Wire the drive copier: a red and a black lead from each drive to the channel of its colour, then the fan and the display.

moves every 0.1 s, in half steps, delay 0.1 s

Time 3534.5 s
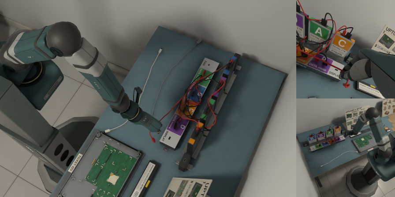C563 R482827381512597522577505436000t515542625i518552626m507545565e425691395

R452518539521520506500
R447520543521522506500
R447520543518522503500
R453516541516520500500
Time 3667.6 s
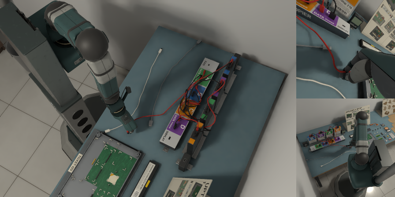C563 R454853390488598516557520421000t508545623i518542622m506544566e443708399

R486502515m500501498
Rm500501498
hold
hold
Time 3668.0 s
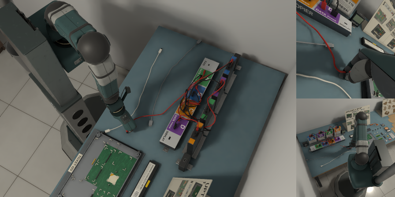C563 R452854392488598516557520420000t508545623i518543623m506545563e443709398

hold
R499498502
R499496502t507502499i500501500m500499502
R500496500t507492501i498512503m500498506
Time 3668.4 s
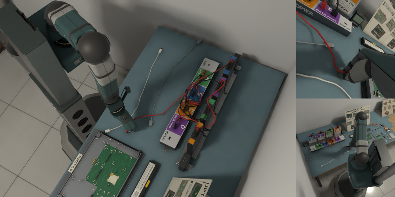C563 R452853392488598516557520420000t508545623i518543623m506545563e443708398

R500496500t507483501i497523503m500500508
Rt507481502i496526504m500501507
Rt508483502i497528502m500500506
Rt502493500i499513499
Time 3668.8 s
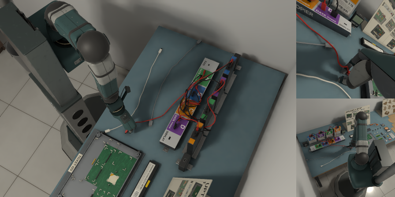C563 R452853392488598516557520420010t515528624i515562625m506545572e443708399

Ri499509499
Ri499506500
hold
hold
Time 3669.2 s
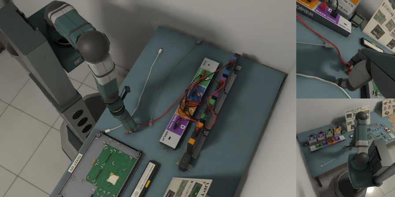C563 R452853392488598516557520420015t515526624i515568624m506544574e443708399

hold
R506486501t500501500
R510470504i500504501
R504456498499494502500i500499501
R495450490496486507500i500496500
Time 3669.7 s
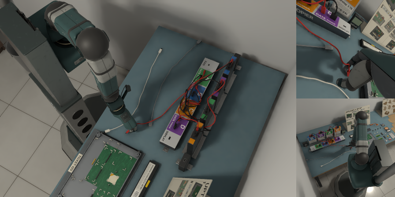C563 R453849392488598516557520421016t515526624i515572625m506544574e441702401

R482454477493478512500i500496500
R471464468490474515500
R463468461489472517500
R464472463492472516500i500499500
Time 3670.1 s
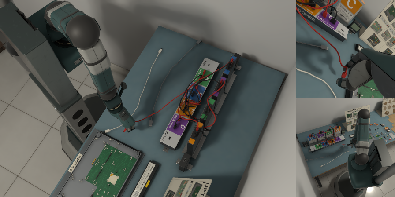C563 R448840387478597508568521430014t515527624i515568625m506544574e434693404

R477482476495482511500
R489494491
hold
R498500499
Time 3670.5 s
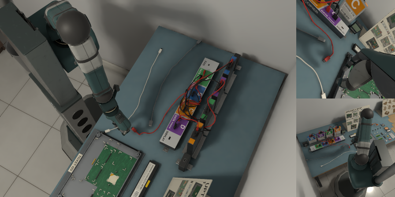C563 R444836382471596502574524437014t515527624i515568625m506544574e431691404

hold
hold
R513488506498500496500t500498500i500502500
R527476510495500492500
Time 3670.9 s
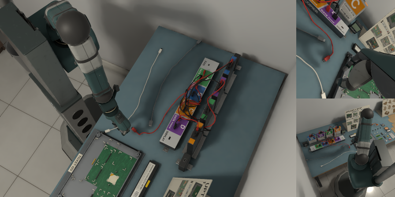C563 R445836382472596501574523436014t515526624i515568625m506544574e432690405

R539464517495500490500
R547454523494500487500
R557442533493498484500
R565434543496498481500
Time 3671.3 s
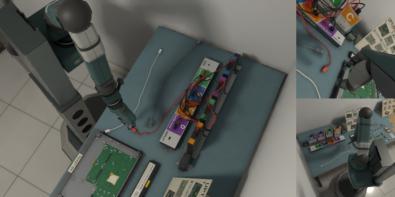C563 R455826387481598497576513436017t515525624i515569625m506544574e433683414

R568432550497498479500
R569432552498498477500
R570434551499496478500
R572436550500492481500
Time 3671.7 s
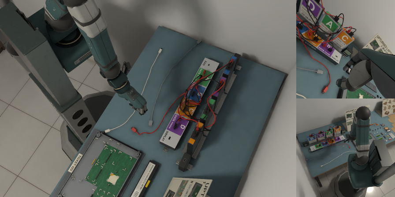C563 R469811397496600494578499437017t515525624i515569625m506544574e432673429

R577438546501490484500
R582438542503490488500
R586440535504488490500
R590442530503486495500
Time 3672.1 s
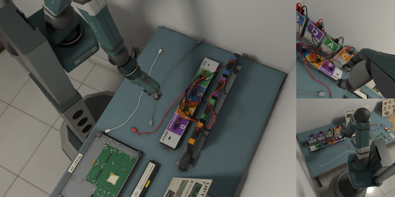C563 R486798405506600496582493444017t515525624i515569625m506544574e428667441

R592444527504486498500
R595448522504488498500
R601464512503490499500
R605482498504494500500
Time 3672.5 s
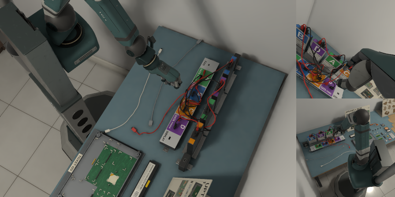C563 R506788409507600499587493451017t515525624i515569625m506544574e429667445

R607504484504496500500
R602522477503498499500
R594540471503500499500
R584554472502500501500
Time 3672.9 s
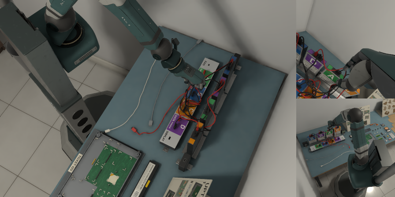C563 R528791404506600502588496452017t515525624i515569625m506544574e444676440

R562564477
R538568484
R521558489
R513544491
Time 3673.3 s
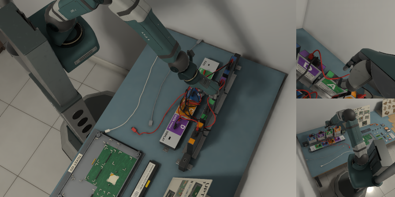C563 R538805401505600502588497453017t515525624i515569625m506544574e455687435

R505526496
hold
hold
hold
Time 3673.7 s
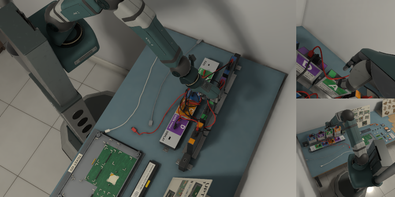C563 R539808400506600502588496453017t515525624i515569625m506544574e457689434

R501520498
R503538499502502501500
R503542499
R503530499
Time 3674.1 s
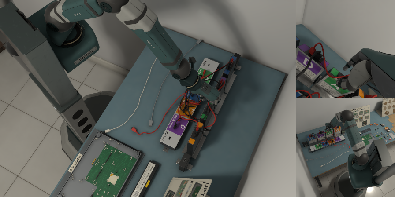C563 R539814400505600503588497452017t515525624i515569625m506544574e460693432

R500518500
hold
hold
Rt500504500i500495500
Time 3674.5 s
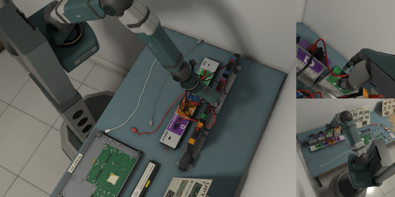C563 R539816400505600503588497452017t515525624i515569625m506544574e461695432

hold
Ri500495500
Rt500503500i500495500
Rt499503500i500495500
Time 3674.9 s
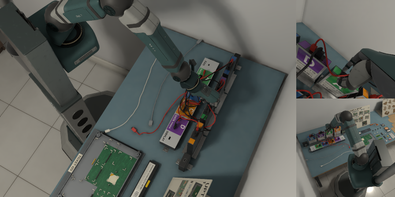C563 R539816400505600503588497452010t515529624i515564626m506544574e461695432

Ri500499500
Rt500503500
Rt500503500
Rt500503500
Rt500503501
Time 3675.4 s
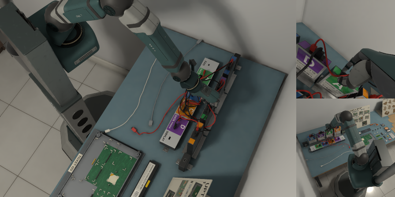C563 R539816400505600503588497452006t515532624i515564626m506544574e461695432

Rt500503501
Rt500504500
Rt500506500
Rt500506500
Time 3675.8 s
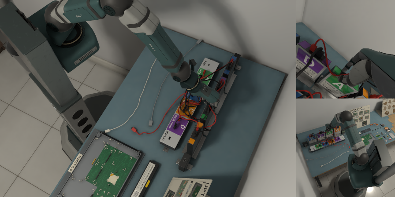C563 R539816400505600503588497452002t515536625i515564626m506544574e461695432

Rt500505500
Rt500506500
Rt500506500
hold
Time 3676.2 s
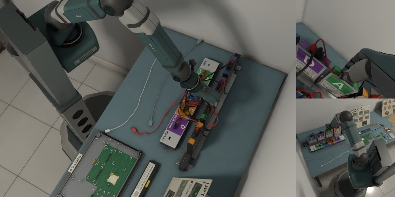C563 R539816400505600503588497452000t515542625i515564626m506544574e461695432

Rt500504498i500495499
Rt500509497i501489498m500500498
R500500500t501509497m500500497
Rt501510497i502491498m500500497
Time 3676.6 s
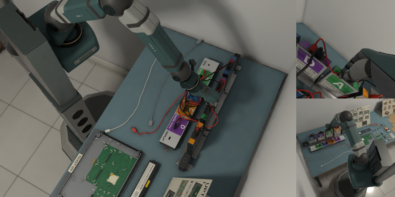C563 R539816400505600503588497452000t515543625i516559625m506544573e461695432

Rt501511496i501493498m500500497
Rt501514495i502491497m500500497
Rt501515495i501490497m500500497
Rm500500497
Rt501515495m500500497
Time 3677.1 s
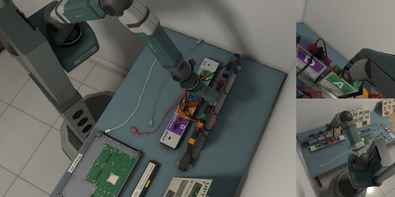C563 R539816400505600503588497452000t515544625i516556625m507544568e461695432

Ri502490496m500500497
Rt501516494m500500497
Rm500500497
Rm500501498
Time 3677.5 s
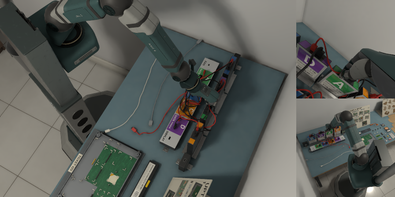C563 R539816400505600503588497452000t516544625i516556625m507544564e461695432

Rt501516495m500501498
hold
hold
hold
R510498495
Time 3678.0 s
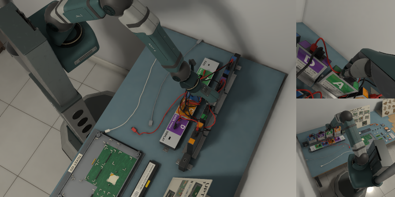C563 R539816400505600503588497452000t516546625i517556625m507546563e461695432

R521496489
R526496488
R529498488
R529500488
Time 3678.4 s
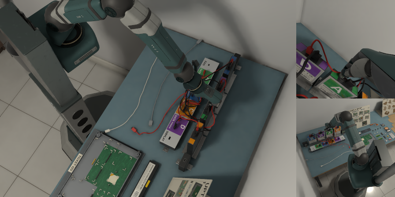C563 R543815398505600503588497452000t516546625i517556625m507546563e462697431

R530502486
R532504487
R531508489
R531512489
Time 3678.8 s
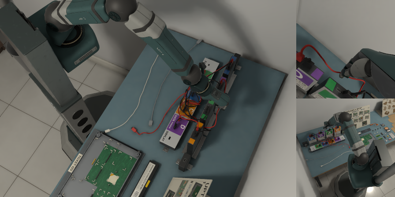C563 R550816395505600503588497452000t516546625i517556625m507546563e465702430

R531516489
R531520489
R530524490
R527528491
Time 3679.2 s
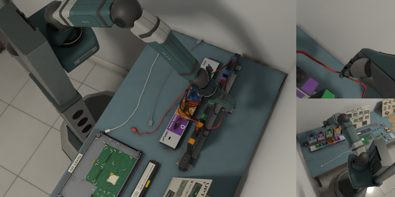C563 R556820393505600503588497452000t516546625i517556625m507546563e469709429

R521532492i501489496
R503528499
R481520507
R472508511
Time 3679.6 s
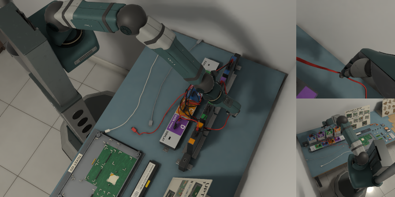C563 R559826392505600503588497452000t515546625i516556625m507546563e470714428

R470500510
R481498504500500500500
hold
R499502502
